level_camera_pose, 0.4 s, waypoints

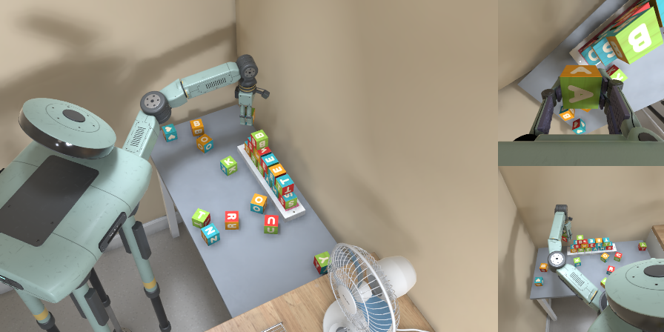R -21 1421 1510, 0 100 0, -20 0 -98, 50. Camera 1620, -1 75 66, 100 1 0
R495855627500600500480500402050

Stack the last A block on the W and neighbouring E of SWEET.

R507847603500600500426500432042
